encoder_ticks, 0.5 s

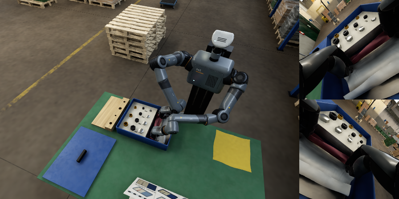R joints 106 43 -125 110 -95 78 -18, 422 -177 886, 0 0 -100, 17 -98 0, 0, tips 17 41 121, 24 57 123, 6 57 123, -13 55 121. L joints 57 9 -51 68 65 -62 -27, 592 -146 886, 0 0 -100, -17 99 0, 0, tips 17 -40 122, 24 -57 124, 6 -55 124, -13 -52 121. Torso joints 683. Base. Camera 1149 80 1985, -58 -31 -76, -51 86 3
3253,2542,627,3296,966,2932,1848,0,17,41,121,24,57,123,6,57,123,-13,55,121,2692,2147,1473,2816,2788,1339,1740,0,17,-40,122,24,-57,124,6,-55,124,-13,-52,121,683,0,0,2048

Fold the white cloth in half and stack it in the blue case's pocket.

3252,2557,616,3301,954,2924,1841,0,17,43,121,25,56,123,6,58,124,-13,55,121,2705,2125,1470,2784,2788,1349,1735,1,18,-44,121,24,-54,123,6,-55,124,-13,-52,121,683,0,0,2048
